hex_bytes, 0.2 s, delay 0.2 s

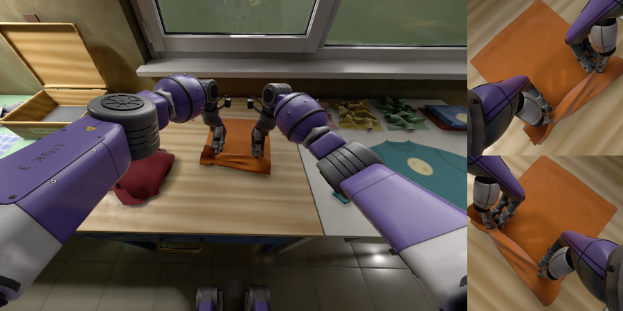R 84 473 368, -11 67 -73, -14 72 68, 1, tips 15 35 126, 22 52 126, 4 50 127, -13 47 122. L -61 475 385, -8 67 -74, -30 -72 -62, 4, tips 16 -32 126, 22 -51 126, 4 -52 125, -13 -46 121. Base. Head 0 53. Camera 1293, 0 79 61, 100 0 0

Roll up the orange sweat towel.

7F084A7CF800800800FFF8008008008008008008008008008008008007F77E47FD800800800FFF800800800800800800800800800800800800800800800800800
